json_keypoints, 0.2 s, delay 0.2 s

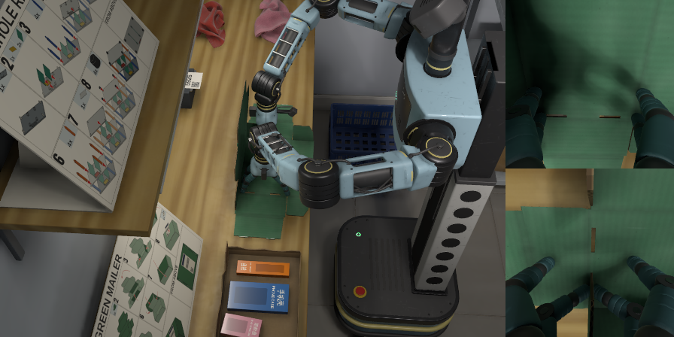R 483 -109 815, 1 0 -100, -1 100 0, 87, tips 18 -50 130, 19 53 130, -19 8 125, -19 -6 124. L 472 88 815, 0 0 -100, -100 1 0, 112, tips 18 65 132, 19 -67 131, -19 -66 131, -19 65 132. Base. Camera 373 1147 2235, 8 -62 -78, -100 -9 -3
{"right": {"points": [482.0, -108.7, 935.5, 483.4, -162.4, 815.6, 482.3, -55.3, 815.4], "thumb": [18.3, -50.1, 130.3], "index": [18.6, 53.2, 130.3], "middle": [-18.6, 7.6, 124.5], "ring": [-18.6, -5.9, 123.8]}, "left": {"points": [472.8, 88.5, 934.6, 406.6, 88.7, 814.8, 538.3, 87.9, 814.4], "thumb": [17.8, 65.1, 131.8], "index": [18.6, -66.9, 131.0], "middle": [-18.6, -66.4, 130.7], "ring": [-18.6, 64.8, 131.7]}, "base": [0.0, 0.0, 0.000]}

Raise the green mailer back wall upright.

{"right": {"points": [463.9, -135.8, 919.1, 464.0, -188.5, 798.9, 464.0, -82.0, 799.4], "thumb": [18.8, -51.3, 130.7], "index": [18.6, 51.2, 131.4], "middle": [-18.6, -6.0, 117.9], "ring": [-18.6, 6.0, 117.7]}, "left": {"points": [456.9, 65.5, 928.6, 396.4, 65.2, 808.7, 517.0, 65.6, 808.5], "thumb": [19.8, 65.0, 131.9], "index": [18.6, -62.5, 132.0], "middle": [-18.6, -59.8, 133.2], "ring": [-18.6, 63.1, 132.6]}, "base": [-0.1, -0.3, 0.000]}
